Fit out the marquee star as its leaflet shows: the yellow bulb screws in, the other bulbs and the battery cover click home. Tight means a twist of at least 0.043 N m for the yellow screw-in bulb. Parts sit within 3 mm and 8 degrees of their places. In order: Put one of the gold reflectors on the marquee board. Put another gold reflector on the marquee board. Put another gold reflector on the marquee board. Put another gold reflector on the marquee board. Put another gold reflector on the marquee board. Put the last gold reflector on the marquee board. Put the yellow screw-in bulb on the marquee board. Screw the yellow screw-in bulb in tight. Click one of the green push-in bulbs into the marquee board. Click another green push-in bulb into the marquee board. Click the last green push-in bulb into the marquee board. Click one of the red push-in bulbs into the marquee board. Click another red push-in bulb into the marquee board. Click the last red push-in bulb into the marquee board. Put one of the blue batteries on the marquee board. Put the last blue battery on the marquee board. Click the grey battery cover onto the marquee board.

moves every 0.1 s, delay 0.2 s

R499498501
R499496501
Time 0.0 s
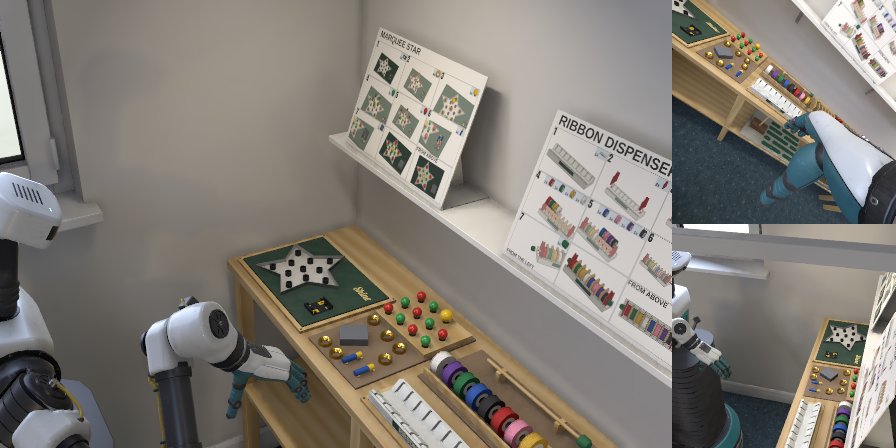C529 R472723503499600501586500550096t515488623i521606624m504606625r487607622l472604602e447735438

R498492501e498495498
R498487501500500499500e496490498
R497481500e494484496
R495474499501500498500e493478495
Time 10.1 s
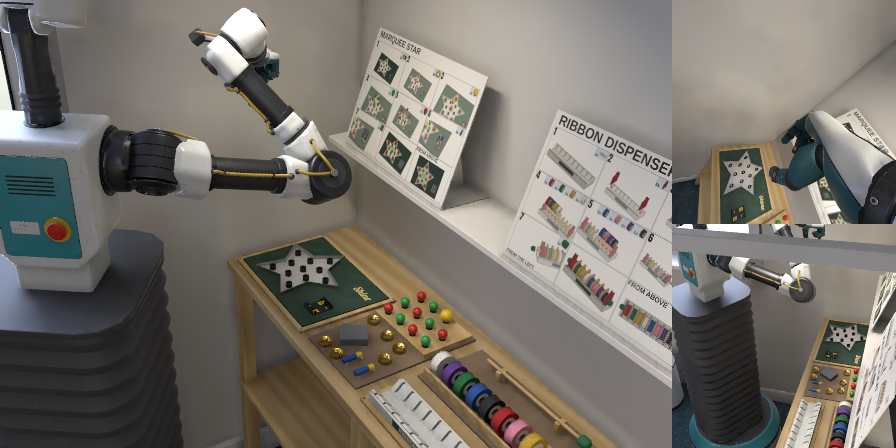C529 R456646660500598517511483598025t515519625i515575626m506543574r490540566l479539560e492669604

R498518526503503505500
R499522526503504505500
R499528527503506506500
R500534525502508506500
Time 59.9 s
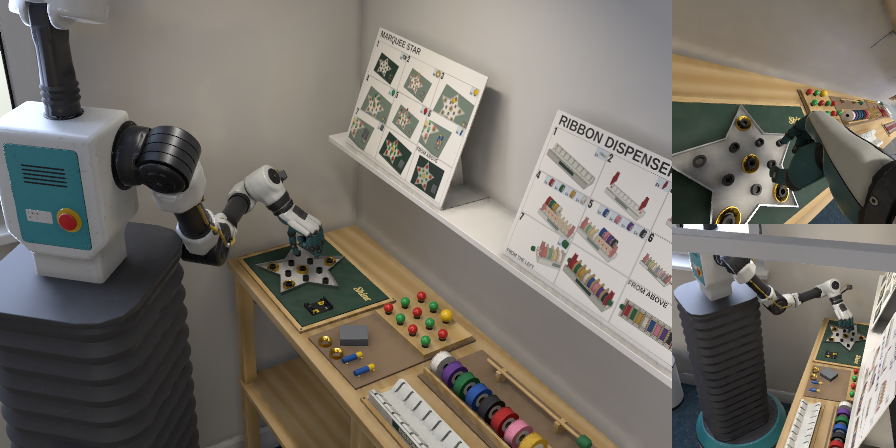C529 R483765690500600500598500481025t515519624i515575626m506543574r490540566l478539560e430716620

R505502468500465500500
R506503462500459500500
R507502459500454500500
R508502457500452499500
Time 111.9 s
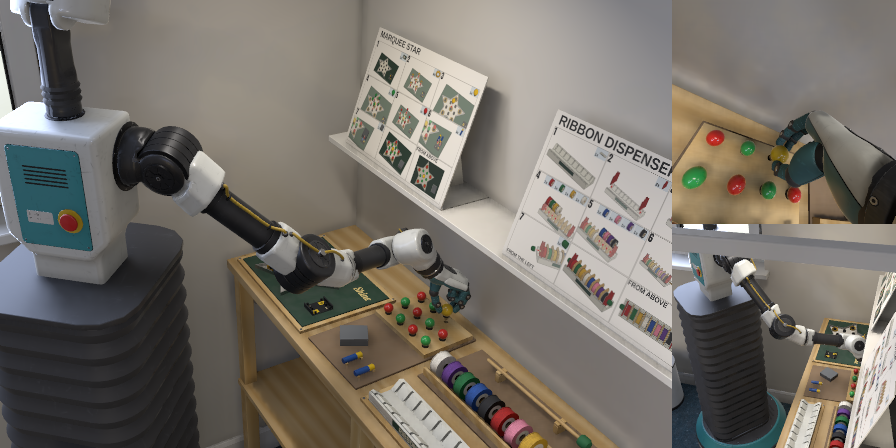C529 R569770640500600500595500531022t515528624i524565625m506565625r490542556l478541551e485704580

R474488515500486500500
R464496522500478501500
R456498528500470500500
R447498533500464500500
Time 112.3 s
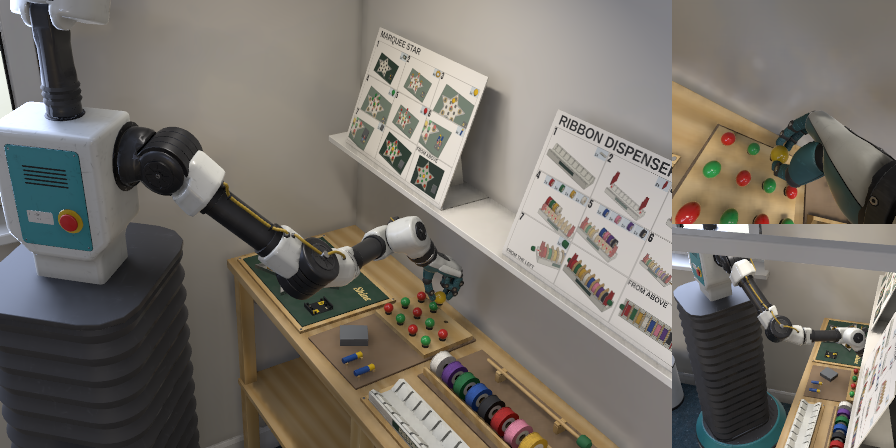C529 R564764643500600500593500537022t515528624i524565625m506565625r490543556l478542551e487702573

R442498536500460500500
R439499539500458501500
R438499540500457501500
R437498540500457501500
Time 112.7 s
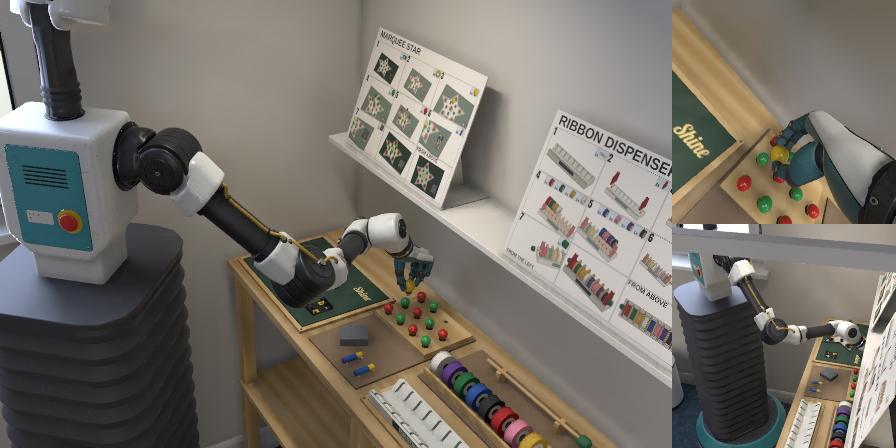C529 R544764656501600500564500577022t515528624i524565625m506565625r490543556l478542551e484705570

R437498540500456501500
R438498540500456501500t500513497
R438498540501457501500
R438498540501457501500
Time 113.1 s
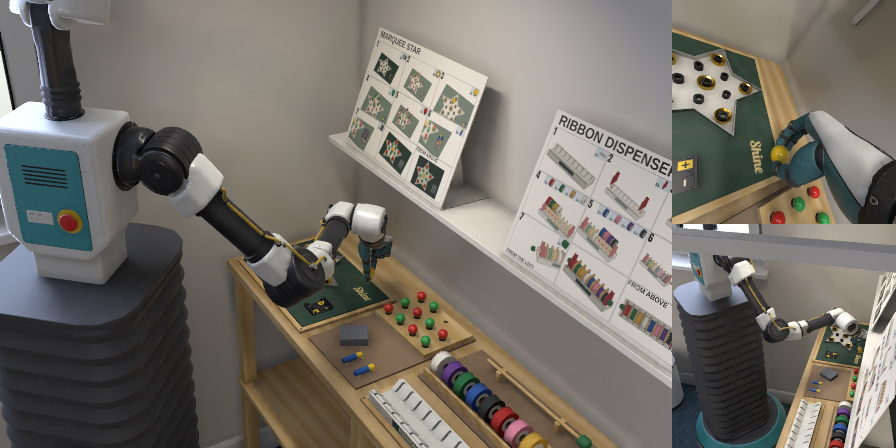C529 R519764672500600499511501599022t515528624i524565625m506565625r490543556l478542551e479710578

R440498538500459501500
R445498535500463500500
R454499529500469500500
R466501520500476500500
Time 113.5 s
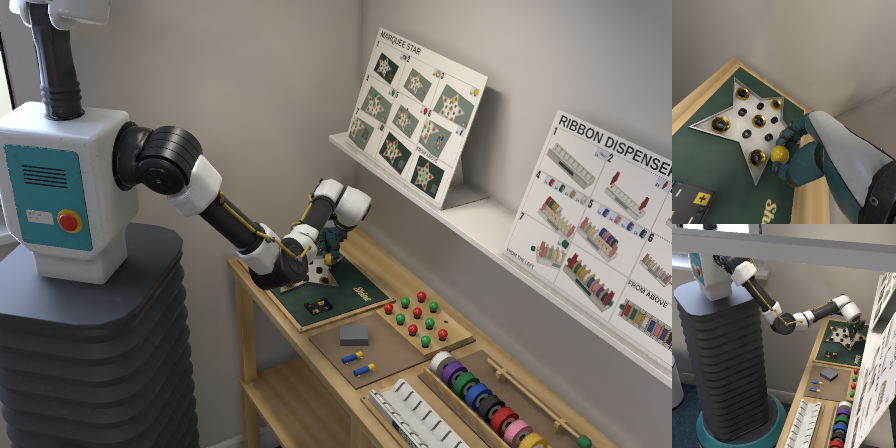C529 R495764687500600500454500589022t514528624i524565625m506565625r490543556l478542551e470713597

R479504512500483500500
R489506505500490500500
R496505501500495500500
R499502500
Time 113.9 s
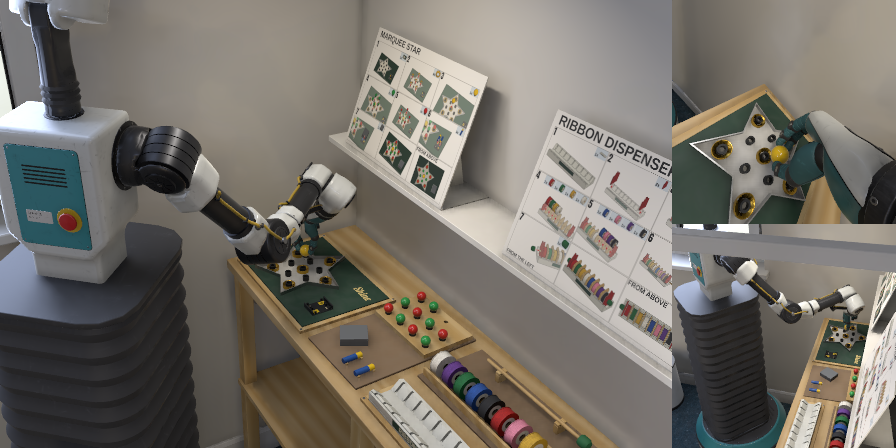C529 R481765696500600500426500568022t514528624i524565625m506565625r490543556l478542551e462711613

R499500500
R499500500
hold
R499498499
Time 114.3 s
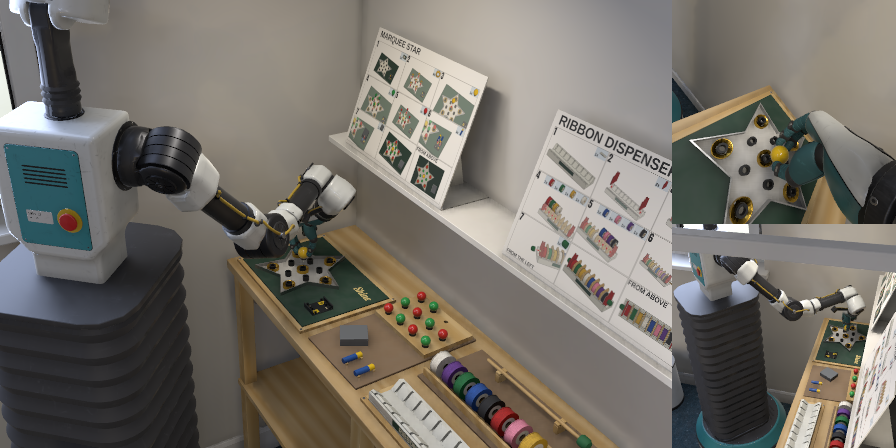C529 R480767697500600500423500564022t514528624i524565625m506565625r490543556l478542551e461709616

hold
hold
hold
hold
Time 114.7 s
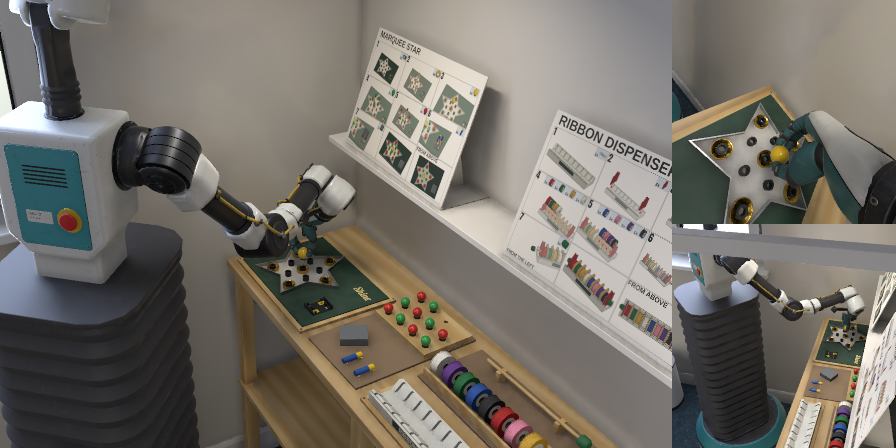C529 R480767697500600500423500564022t514528624i524565625m506565625r490543556l478542551e461709616

hold
R500499498
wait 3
R498499499
R497501500
R497504500
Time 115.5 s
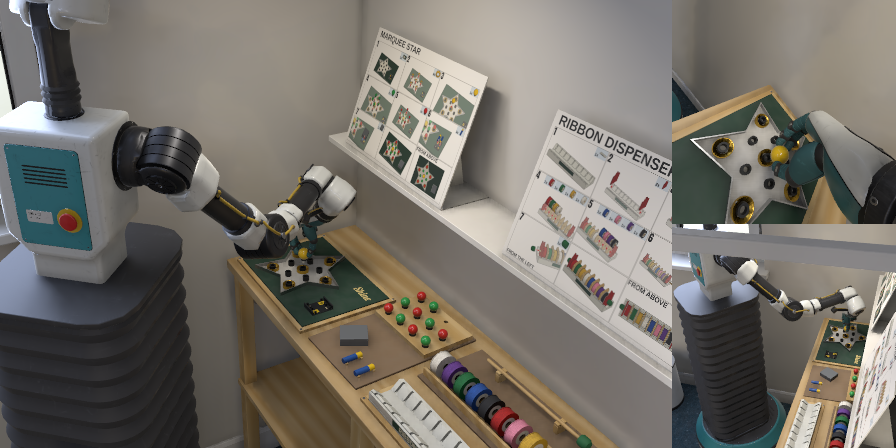C529 R481767697500600500423500564022t514528624i524565625m506565625r490543556l478542551e461709616

R498505500
R498506499
R498505499
R499504499
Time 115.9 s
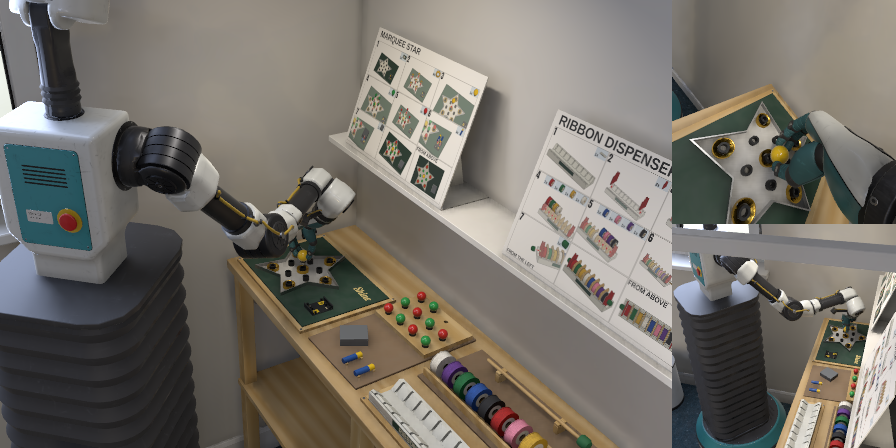C529 R480769697500600500423500564022t514528624i524565625m506565625r490543556l478542551e460709616

R499503499
hold
Rt501514497m500492497
hold
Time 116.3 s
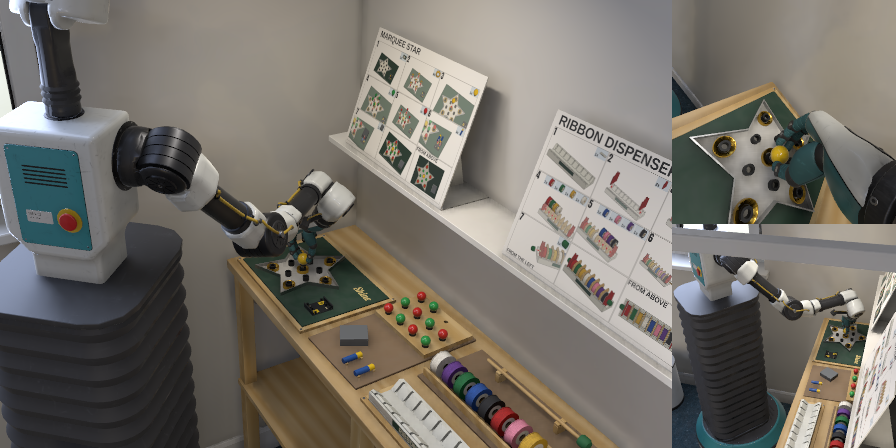C529 R480772697500600500423500564021t514528624i524564625m506565625r490543556l478542551e460709617

hold
R499499499500516500500
R499499499500532500500t501512496m500493497
R499498499500545500500t501512497
R499498499500550500500i499494499
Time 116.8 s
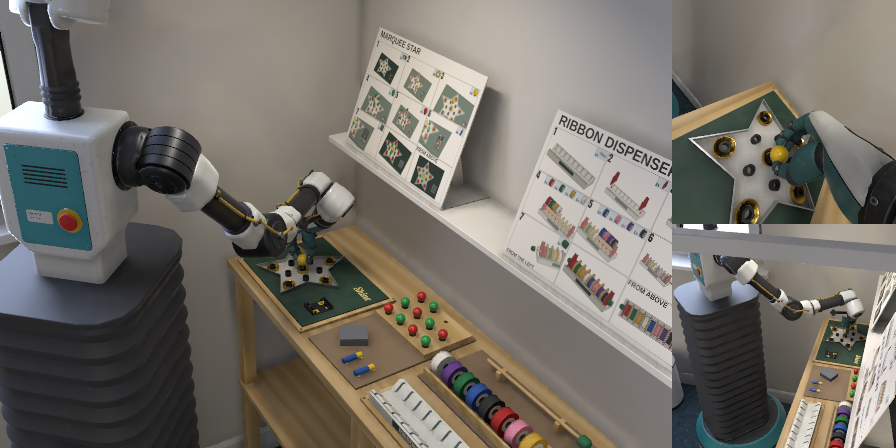C529 R480772697500600500428500569021t514529624i524564625m506564625r490543556l478542551e460711615

R498498499501553500500t502511497
R498498499501552499500
R498498499501551499500
R498498500500551499500
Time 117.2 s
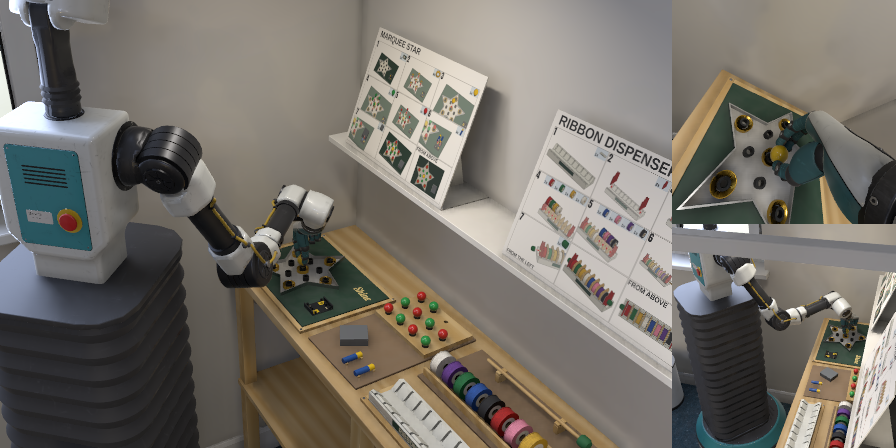C529 R480772697499600499484501599021t514529624i524565626m506565625r490543556l478542551e451721602

R498498500500552499500
R499498500500552499500
R498498500500548499500
R499497500500544499500
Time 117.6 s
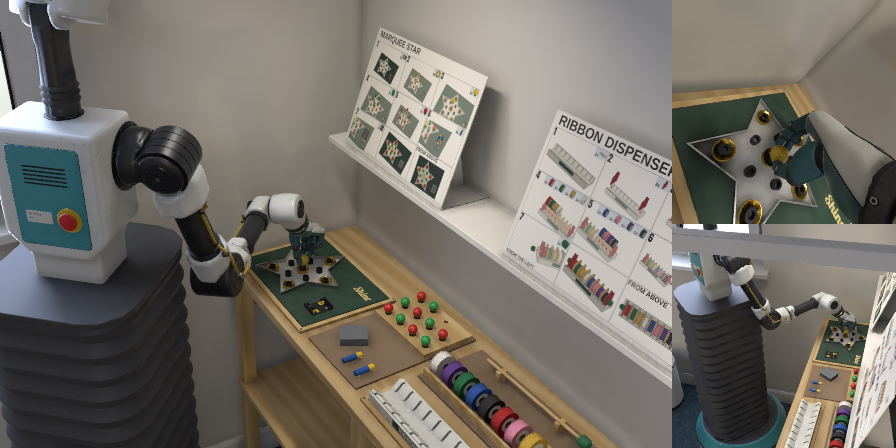C529 R480772697499600499552501586021t514529624i524565626m506565625r490543556l478542551e437724602

R499497500500531499500
R499497500500515499500
hold
hold
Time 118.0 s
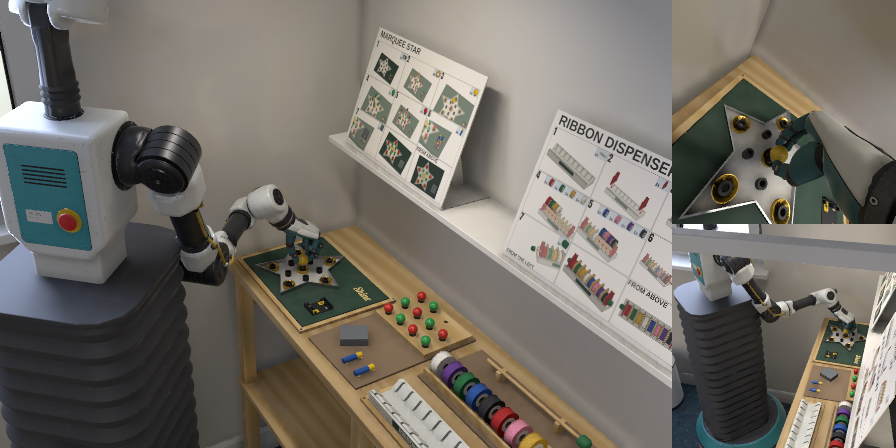C529 R480772697499600500590501544021t515529624i524565626m506565625r490543556l478542551e430722610

R498498499500501499500t501509498i499494498m500494498
R498499499t500504499i500497499m500497499
R498499499500499500500t500499500i500501500m500501500
R498499499500493500500t500497500i500503500m500503500
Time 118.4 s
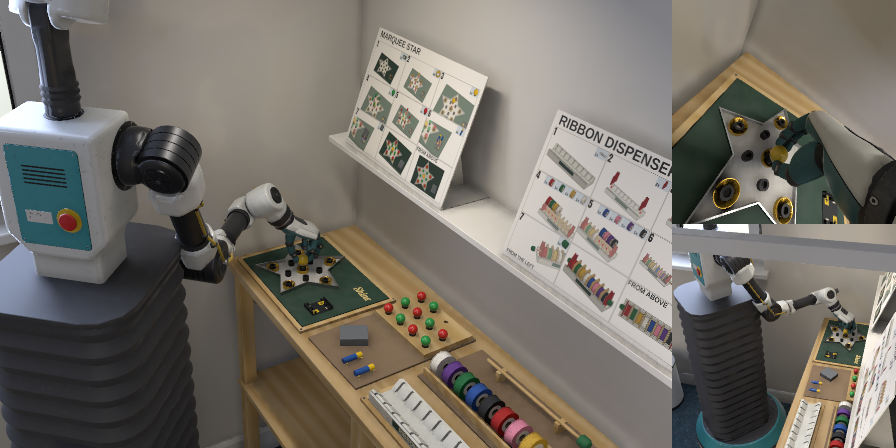C529 R480772697500600500592500540021t515529624i524565626m506565625r490543556l478542551e429722611

R498499499500480500500t500495500i500504500m500504500
R499499499500467500500t500493500i500508500m500508500r500499502l500499502
R500499498500456500500m500508500r500498506l500499503
R501498498500451500500t501497500i500503499m500505500r500498504l501497504
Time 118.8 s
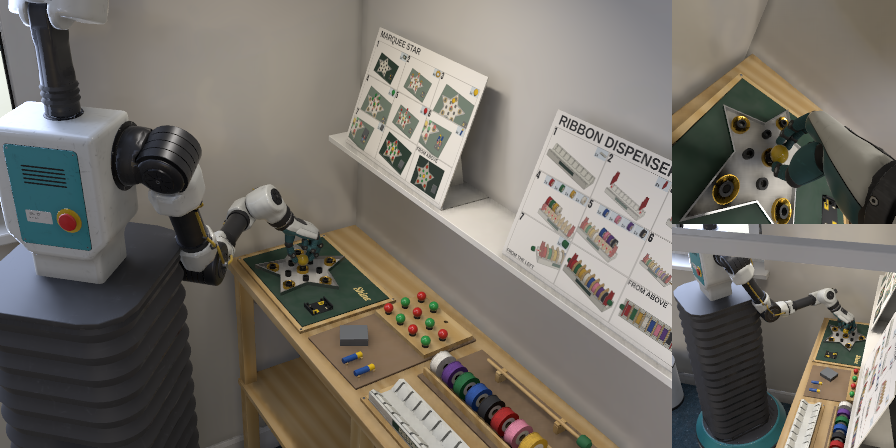C529 R480772697500600500587500550027t514526624i524568626m506568625r490543556l478542551e430722609

R501498499500449500500m500500501r500497504l501499505
R500498500500449501500i500499500m500498500r500498504
R500498500500448501500m500498500l500500503
R500498500500447501500
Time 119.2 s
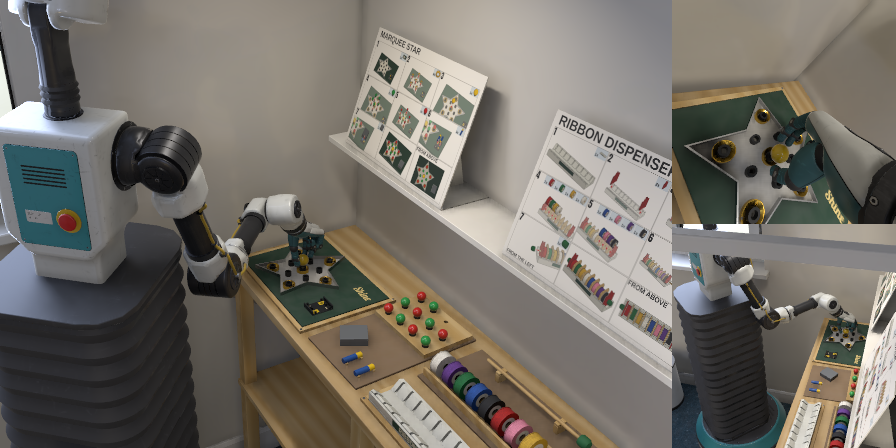C529 R480773697500600499540501592038t515521624i524573625m506575625r490541561l479539556e439724601

R500498500500447501500r500500502l500500502
R500498500500448501500t500501500i500498500m500499500r500501502
R500497501500451501500t500511500i500489500m500489500
R500497501500454501500t500504500i500497500m500498500
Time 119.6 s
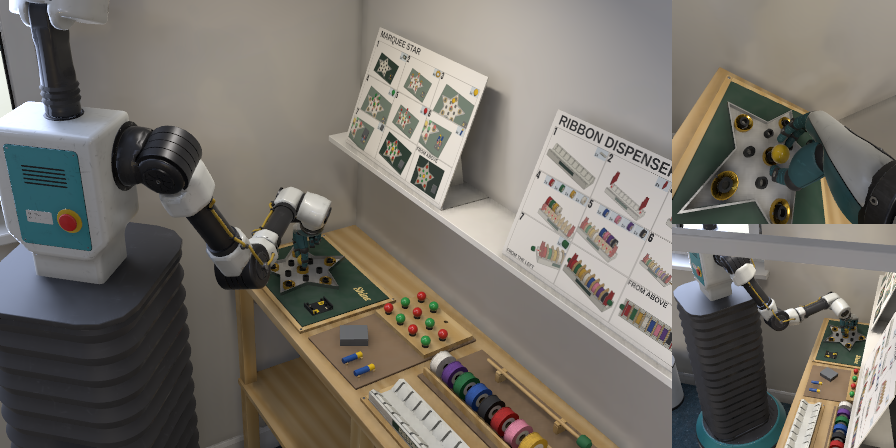C529 R480773697501600499470501595037t515521624i524573626m506573625r490539564l478539559e454719604

R499496500500466501500t500504500i500495500m500496500
R499497499500482501500i499496499
Rt500506499i499494499m500496499r500500499l500500499
R499498498500502500500t501510497i499493498m500495498r500500497l501500497
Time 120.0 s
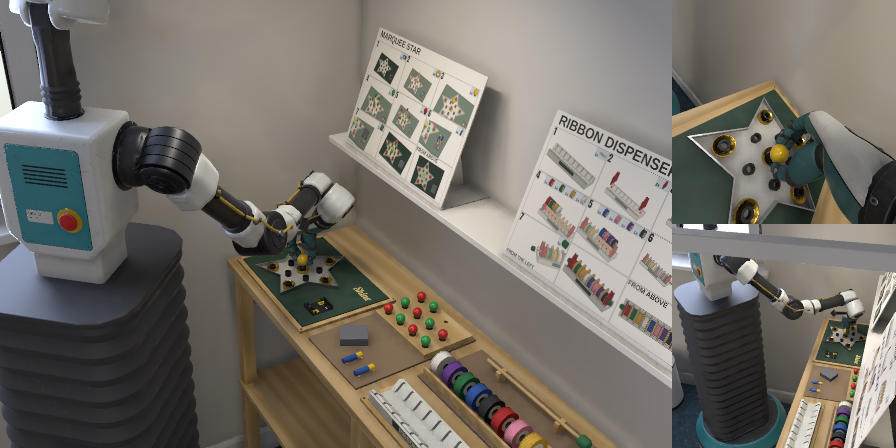C529 R480773697500600500421500562028t515526624i524568626m506568625r490540566l478539560e460708619

R499498498500513500500t500508498i499494499m500496499
R499498498500528500500r500500497
R499498498500540500500t501507499r500500497l500500498
R498498498500548499500t502509498i499493498m500496499l500500498
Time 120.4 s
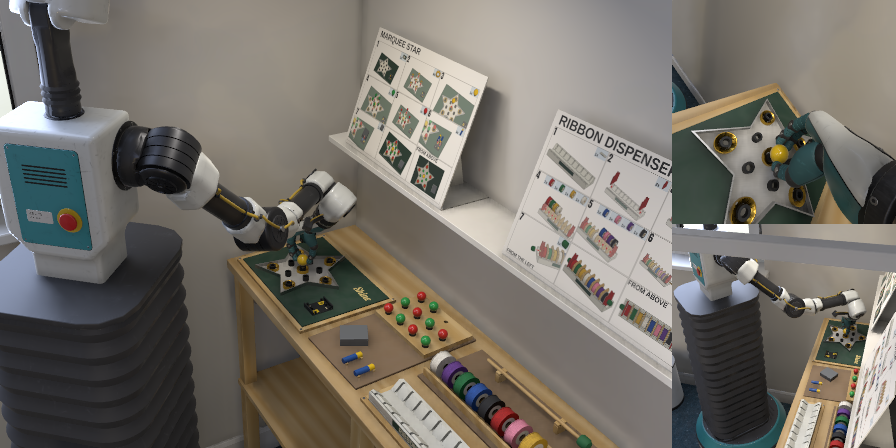C529 R480773697500600500422500563023t515527624i524566626m506565625r491540563l479539557e460708618

R498498498500551499500t502510498i499492498r499500497l500500498
R498498499501552500500m500495498r499500497l501501498
R498498499501553500500l500501498
R497498499500553499500r500501498l500501498
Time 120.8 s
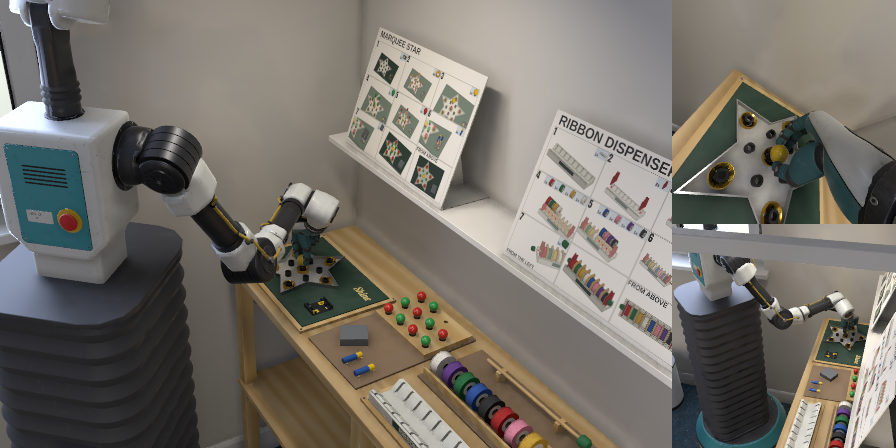C529 R480773697500600499471501596023t514528624i524566626m506565625r490540560l479540555e454719604

R497498499500553499500r500501498l500500498
R497498500500553499500
R497498500500552499500r500501499l500501498
R497498500500548499500
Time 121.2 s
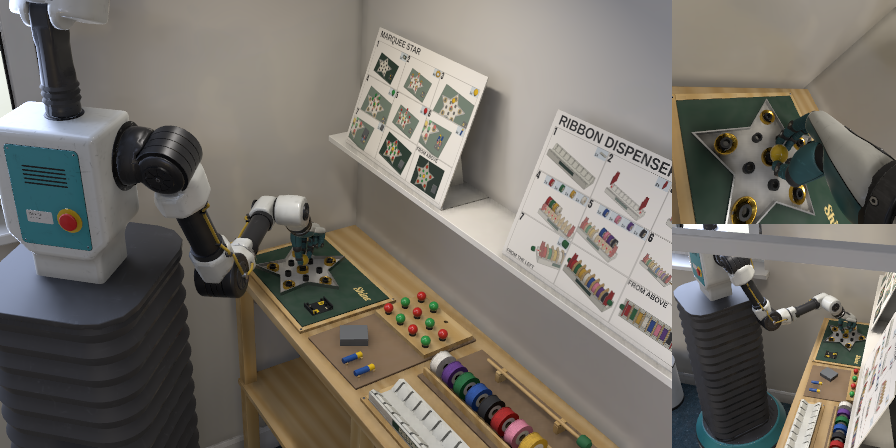C529 R480773697499600500542501591022t514529624i524566626m506565625r490541558l478541553e439724601

R497498500500539499500
R498497500500523499500t503509498r500502499
R498497500499509499500
hold
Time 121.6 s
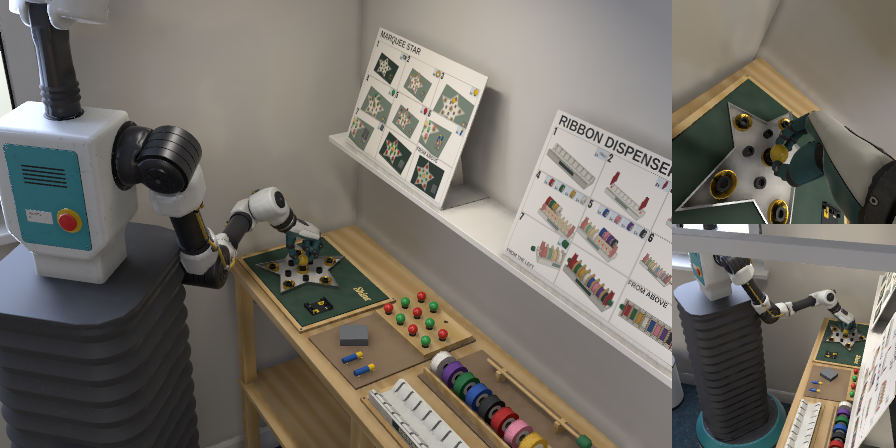C529 R480773697499600501588500548022t514529624i524566626m506565625r490541557l478542551e430722609

hold
R498498500500501500500t502508498
Rt501504499i499497499m500498499
R498498500500499500500t500499500i500501500m500501500
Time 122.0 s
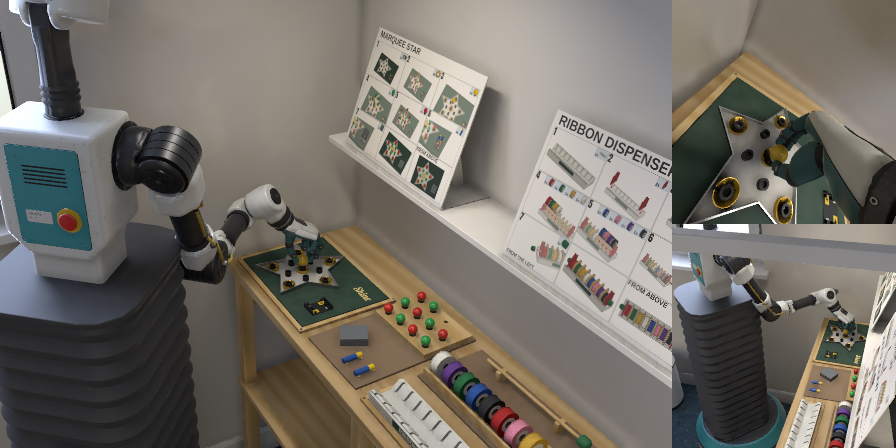C529 R480773697500600500591500540022t515529624i524566626m506565625r490543556l478542551e429722611

R498498500500493500500t500497500i500503500m500503500
R498498500500480500500t500495500i500504500m500504500
R499498499500467500500t500493500i500507499m500507500r500499502l500499501
R500499498500456500500t500495500i500505499m500507500r500498506l501498505
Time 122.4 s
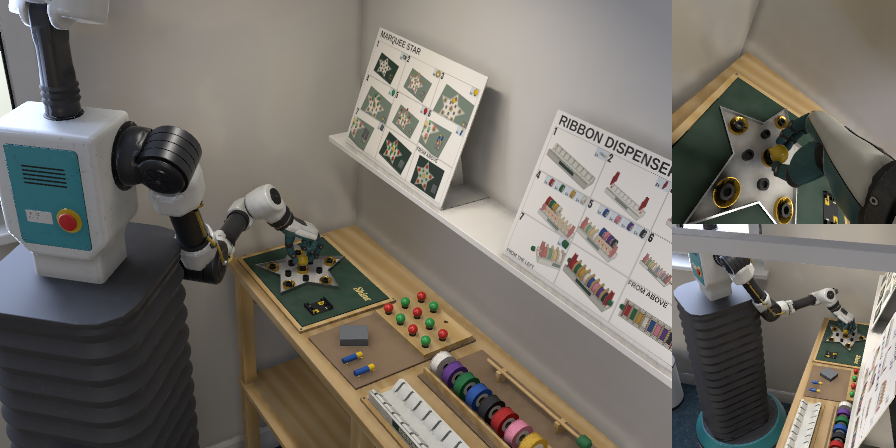C529 R480773697500600500590500543025t515527624i524568626m506567625r490543556l478542551e430722610

R501498498500451500500m500504500r500499504l500499504
R501498499500448500500i499500500m500500501r500497504l500500504
R500498500500447500500i500499500m500499500r500498504l500499504
R500499500500447501500m500499500l501499504
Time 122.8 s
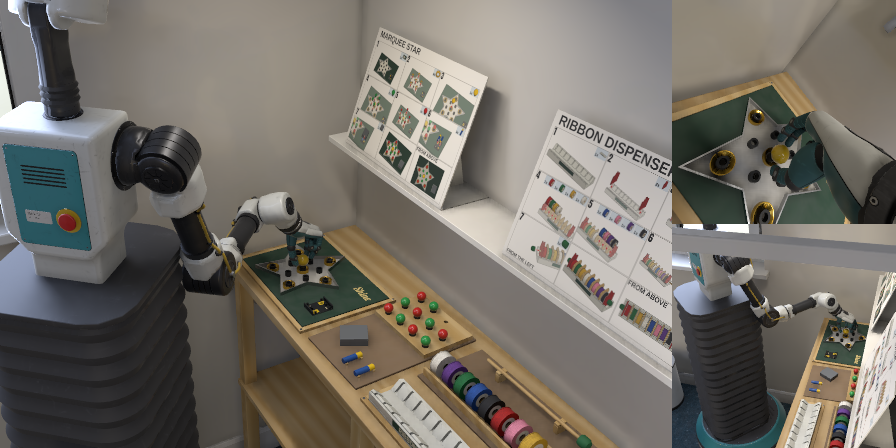C529 R480773697500600500563500578038t515521624i524573625m506574625r490541559l478540554e436724602

R500498500500447501500l501499503
R500498500500447501500r500500502
R500498500500447501500m500499500r500501502l500500501
R500497500500450501500t500511500i500489500m500489500
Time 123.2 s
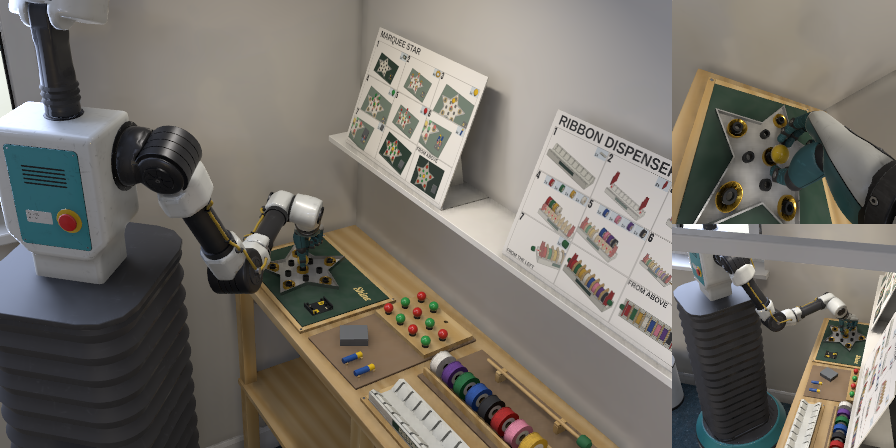C529 R480773697500600499488501599037t515521624i524573625m506573625r490539564l479539559e450721602

R500497500500454501500t501504500i499498500m500498500r500501500
R499497499500466501500t500504500i500496500m500496500r499500500
R498497499500481501500i500498500m500499500
R498498498499495500500t500505499i500495499m500495499r500500499l500500499
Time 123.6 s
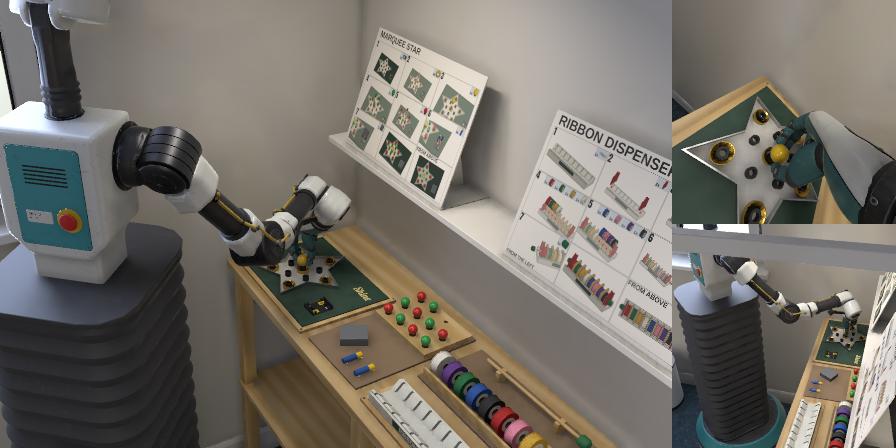C529 R480773697501600500428500569026t515526624i524567626m506567626r490540566l479539560e459711615

R499497499499502500500t501509498i499494499m500494498r500500497l501500497
R499498498500513500500t501511497i499494498
R499498499500527500500r500500497l501501497
R499498498500540500500t501510498m500495499r500500497l501500498
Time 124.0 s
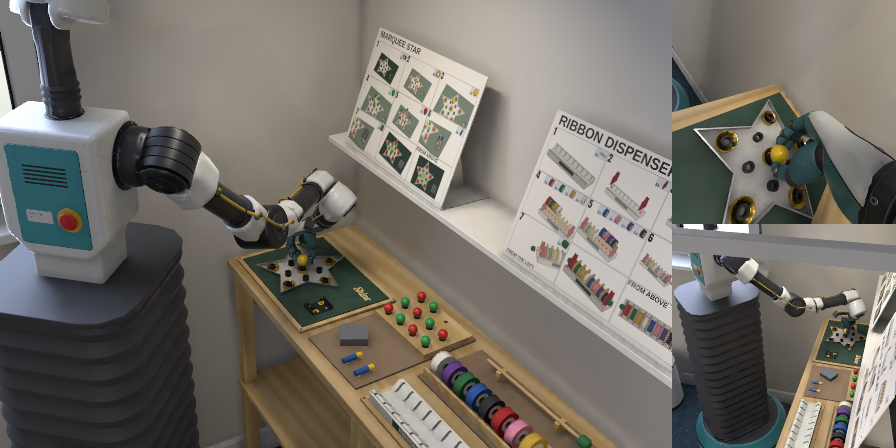C529 R480773697500600500419500558024t515527624i524566625m506566625r490540565l479539559e460707620

R499498498500549500500i499494499l500500498
R498498498501552499500r500500497l500500498
R498498499501553499500m499494498l500500498
R497498499501553499500
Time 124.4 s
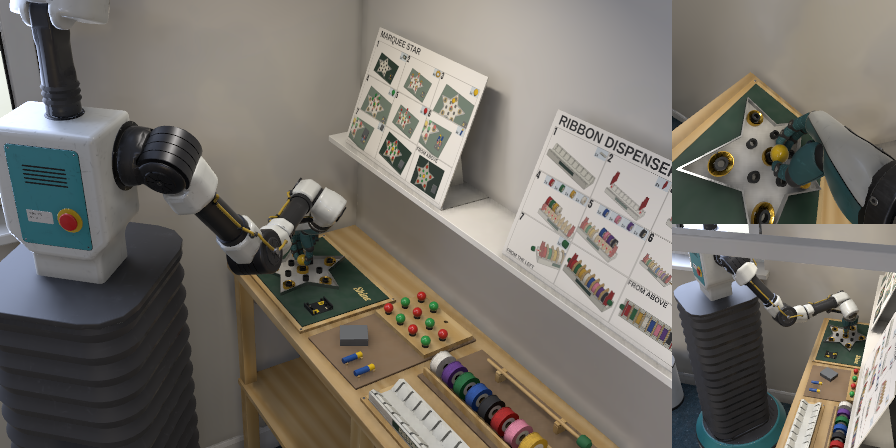C529 R480773697499600499455501589023t515528624i524566625m507566625r490540561l479539555e457717607

R498498499500551499500r500501498l500501498
R498498499500551499500
R498498500500551499500
R497498500500550499500r500501499l500501499
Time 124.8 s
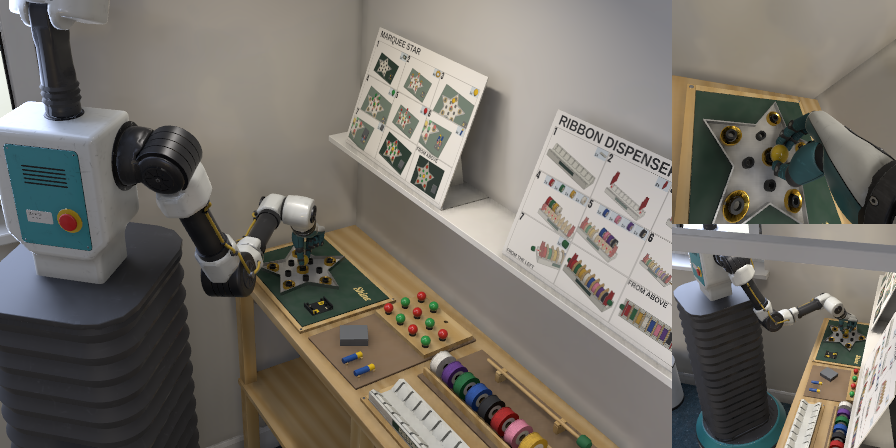C529 R480773697499600500524500597022t515529624i524566626m506566625r490540559l479540553e443724600

R498498500500547499500
R498498500500542499500t501506499i499495499m500496499
R498498500499528499500t500502500i500498500m500499500
R498498500499513499500t500499500i500501500m500501500r500499501l500499501
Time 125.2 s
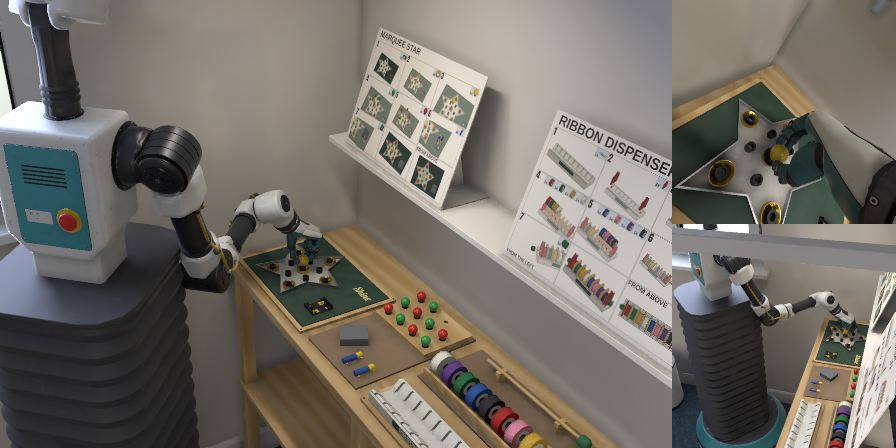C529 R480773697499600500579500561022t515529624i524566626m506565625r490541557l478541552e432723606

R498498499499501500500t500497500i500503500m500503500
R498498499500493500500t501495500i500506500m500505500
R499498499500480500500t501494500i500507500m500507500r500500502l500500502
R500499499500467500500i500504500m501505500r500501504
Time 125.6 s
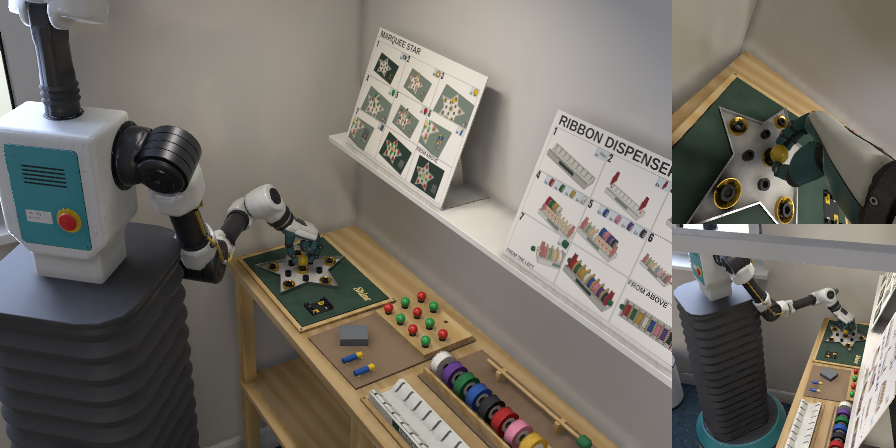C529 R480773697500600500592500540026t514527624i524568626m505567626r490541558l478541552e429722611

R500499499500457500500m501502500r500501505l501499505
R500498499500451500500r500500503
R500498499500448500500t500499500r500500502l501499504
R500498500500447500500r500500502
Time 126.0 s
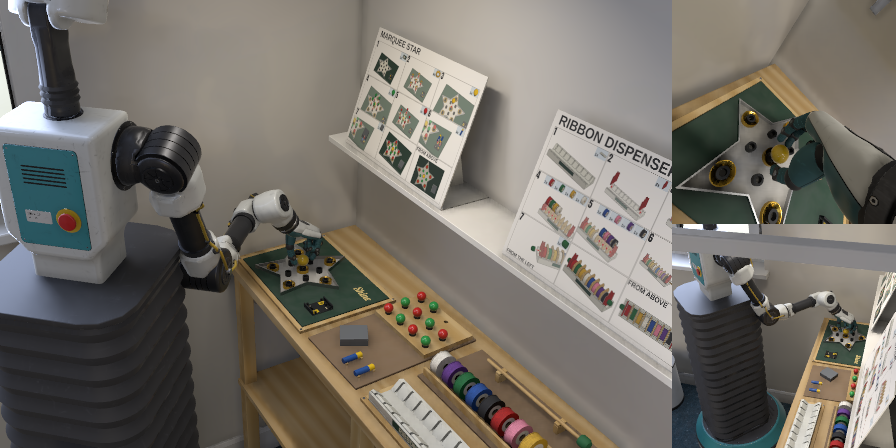C529 R479773697499600500569501572037t515522624i524574626m506574626r490541561l478540555e433724604

R500498500500447500500l500500502
R500498500500447501500r500500502
R500498500500447501500
R500498500500447501500t500501500i500497499m500498499r500499501
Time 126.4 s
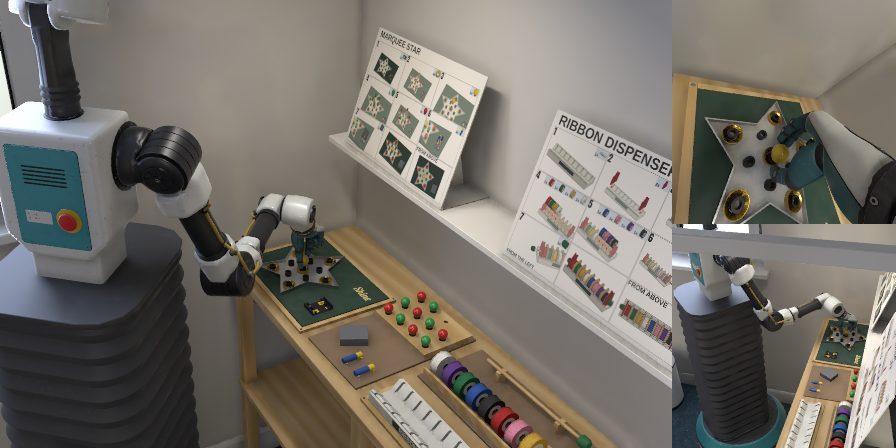C529 R480773697501600499506501600038t515521624i524574626m507573626r490541564l479539559e446723601

R500497501500450501500t500511500i500488499m500489499
R499497500500454501500t500504499i500497499m500497499
R499497500500466502500t500504500i500496500m500496500
R499497499500482501500i499499500
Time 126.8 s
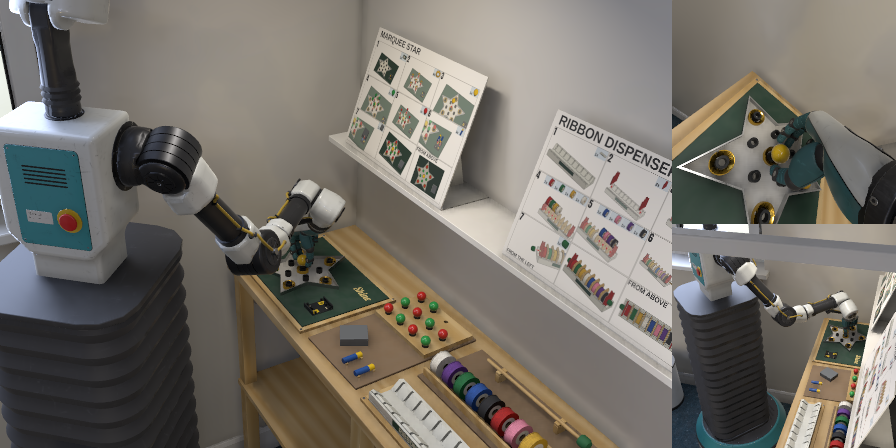C529 R480773697501600500439501579032t515523624i524570625m507570625r490540566l479539560e458714611

Rt500506499i499496499m500497499r500500499l500500499
R498498498500502500500t501510498i499494499m500495499r500500497l501500497
R499498498500513500500t501511497
R499498499500527500500r500500497
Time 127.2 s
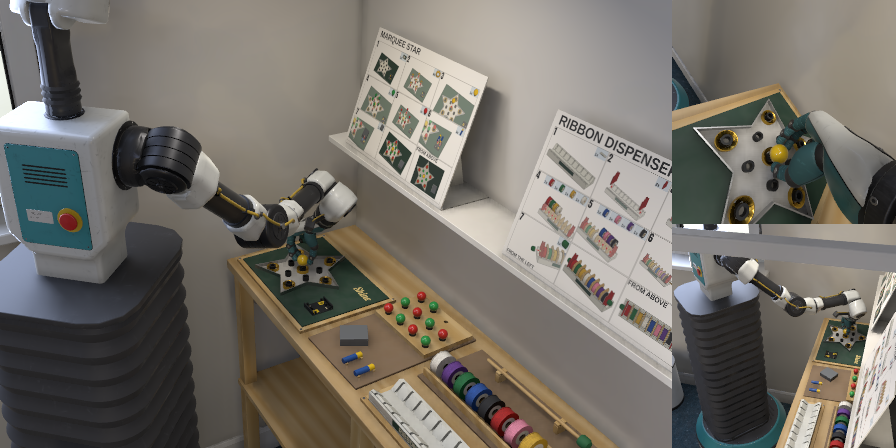C529 R480773697500600500418500557026t515526624i524567625m507566625r490540566l479539560e460706621

R499498498500540500500t501511498i499494499m499495499r500500497l501500498
R498498498500548500500t501510498m499495498l500500498
R498498499500552500500i499493498r500500497l500500498
R498498499501554499500m500494498r500500497l500500498
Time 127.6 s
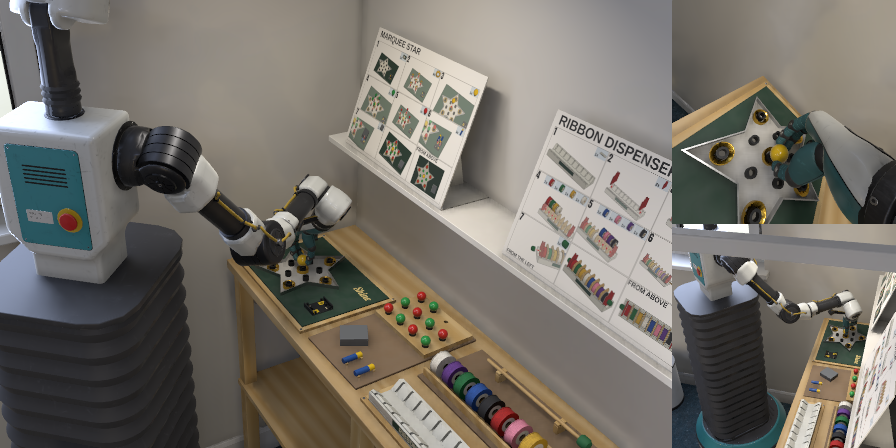C529 R480773697500600500440500580023t515528624i524567626m507566625r491540562l479539556e459714611

R498498499501553499500
R497498499500552499500m500495498r499501498l500501498
R497498500500551499500
R498498500500551499500
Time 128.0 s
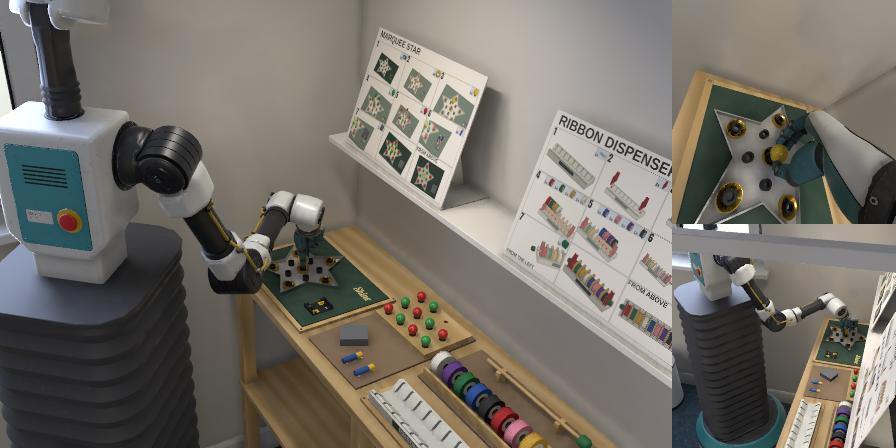C529 R480773697499600500507500600023t515529624i524566625m506566625r491540559l479539554e447723600

R498498500500550499500r500501499l500501499
R498498500500546499500
R497498500499541499500
R498497500499526499500r500501499l500501499
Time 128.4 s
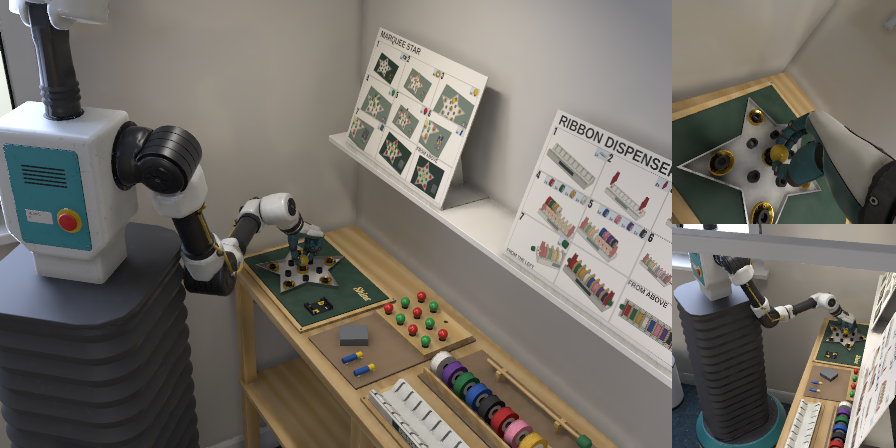C529 R480773697499600500569501572022t515529624i524566625m506566625r490541557l478541552e434724604

R498497500499512499500
hold
hold
R498498500500501500500t502507498i499495499m500496499r500501500
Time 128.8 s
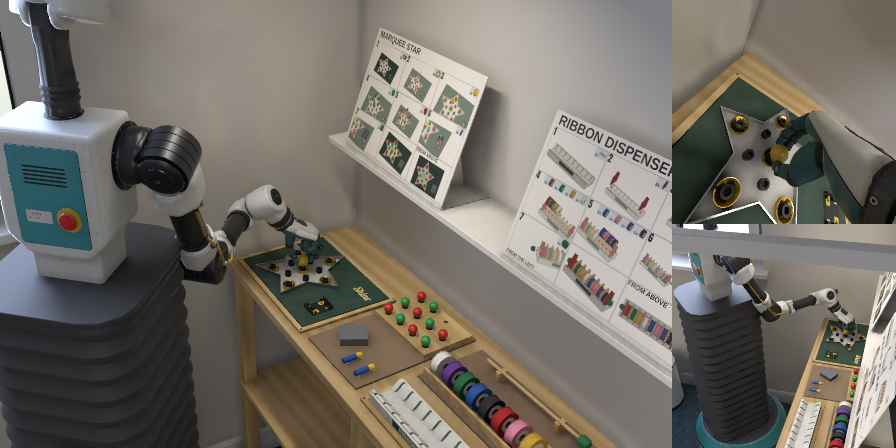C529 R480773697500600500591500541022t514529624i524566625m506566625r490542556l478542551e430722610

Rt500502500i500498500m500499500
R498498499500498500500t500499500i500501500m500501500r500499500
R498498499500493500500t500497500i500503500m500503500r500499500
R499498499500480500500t500495500i500505500m500505500
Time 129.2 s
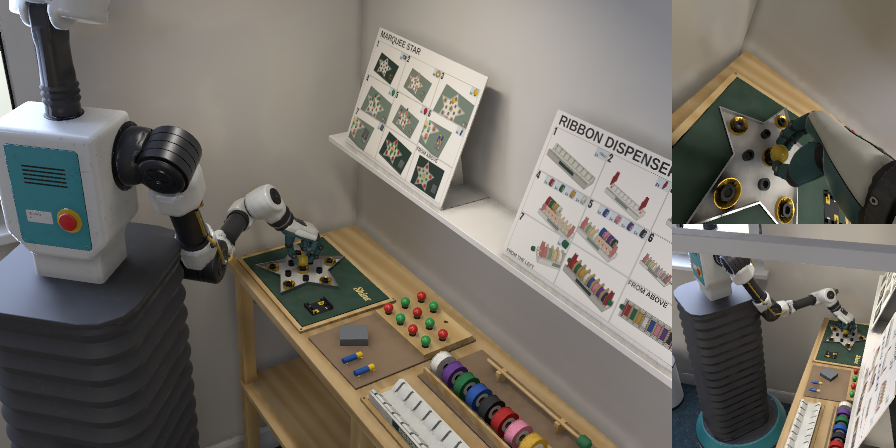C529 R480773697500600500592500539023t514529624i524566625m506566625r490543556l478542551e429721611

R500499499500467500500t500493500i500506500m500506500r500499504l501498502
R500499498500457500500t501495500i500504500l500499503
R501498498500452500500i500501500m500502500r500499507l501498505
R501498499500450500500l500499503
